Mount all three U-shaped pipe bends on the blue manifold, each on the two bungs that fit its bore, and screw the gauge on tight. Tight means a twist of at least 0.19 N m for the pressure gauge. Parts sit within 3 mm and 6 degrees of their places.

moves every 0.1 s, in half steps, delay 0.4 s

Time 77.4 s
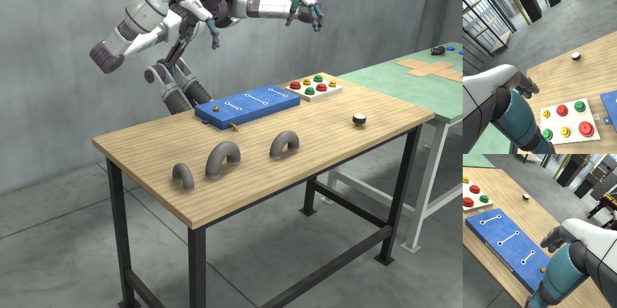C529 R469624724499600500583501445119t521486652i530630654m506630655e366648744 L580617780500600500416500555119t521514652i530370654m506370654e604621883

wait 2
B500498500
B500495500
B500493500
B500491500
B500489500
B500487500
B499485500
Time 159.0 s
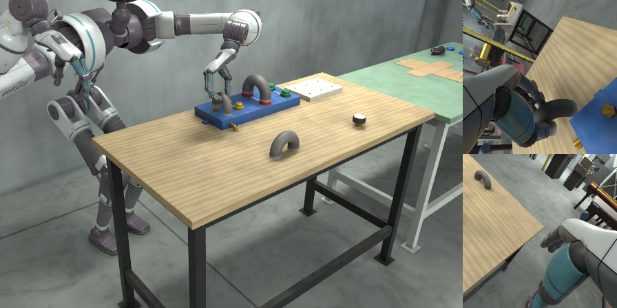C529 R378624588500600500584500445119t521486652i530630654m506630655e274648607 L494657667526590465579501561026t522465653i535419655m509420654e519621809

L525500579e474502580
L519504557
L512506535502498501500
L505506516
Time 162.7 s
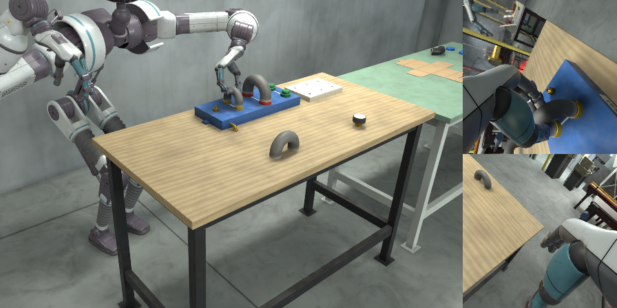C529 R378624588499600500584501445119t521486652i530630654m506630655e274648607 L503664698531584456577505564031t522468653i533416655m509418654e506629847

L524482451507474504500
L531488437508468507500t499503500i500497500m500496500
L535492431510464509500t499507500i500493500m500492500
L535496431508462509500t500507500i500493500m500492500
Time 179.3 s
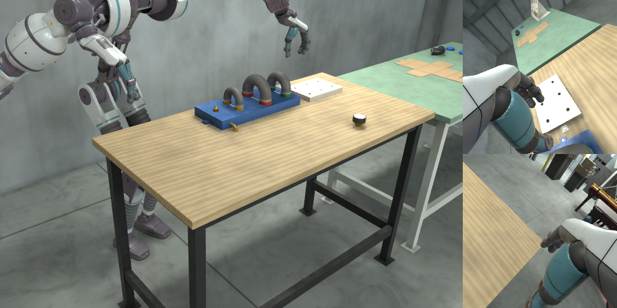C529 R413624579499600500584501445119t521486652i530630654m506630655e300635614 L570637742499600499423499436065t521484653i534399655m509399655e535561837

L518510483500508500500
L529514468500514500500
L540518454500520500500
L552526443500526500500e515498459
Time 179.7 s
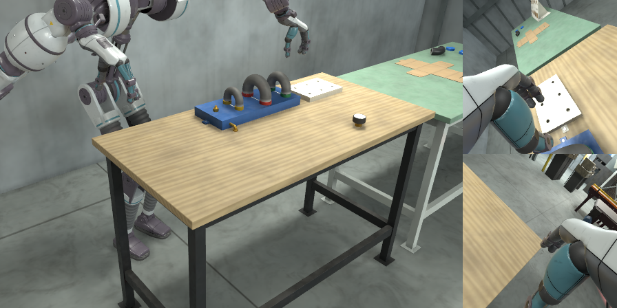C529 R412624579499600500584501445119t521486652i530630654m506630655e300635614 L569637742500600499423499437065t521484653i534399655m509399655e535561837

L561532434498530499500e517502453
L568534427499534497500e518506451
L570534426499534497500e518510451
L570534426496534499500e517516453
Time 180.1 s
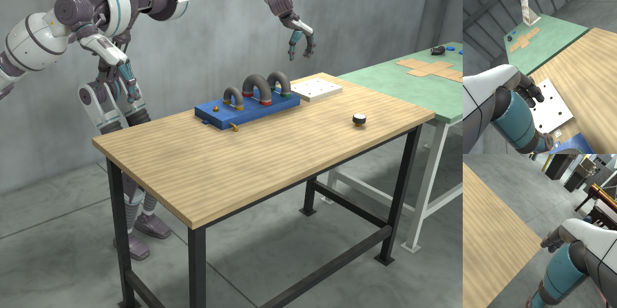C529 R413624579499600500584501445119t521486652i530630654m506630655e300634614 L576640735499600500416499446065t521484653i534399655m509399655e538561830

L570530426496536499500e517514455
Re500502500 L568536427497536497500e516520451
L568534425497534497500e515524446
L568534425497534497500e513522446
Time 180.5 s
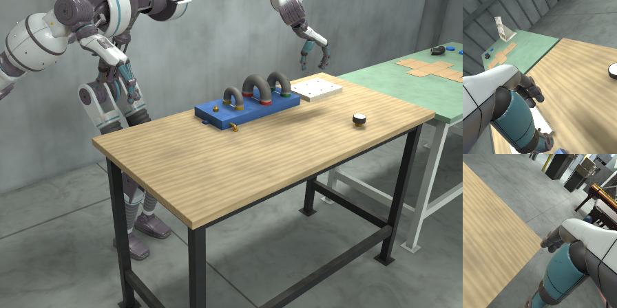C529 R413624579499600500584501445119t521486652i530630654m506630655e300634614 L590647720499600501406499467065t521484653i534399655m509399655e542563819

L568536425497534497500e512524443
L570536428497534497500e512532445
L570532428496534499500e510536442
L564538432496532499500e509538440
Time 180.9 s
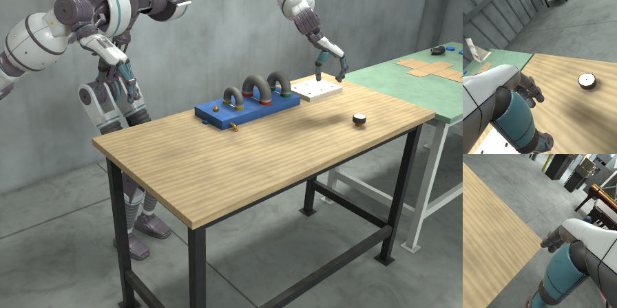C529 R413624579499600500584501445119t521486652i530630654m506630655e300634614 L605654705498600501400498492065t521484653i534399655m509399655e545567807

L561532436497530497500e505534439
L549530446497526497500e505536447
L539526458497520497500e502530456
L525524475497512497500
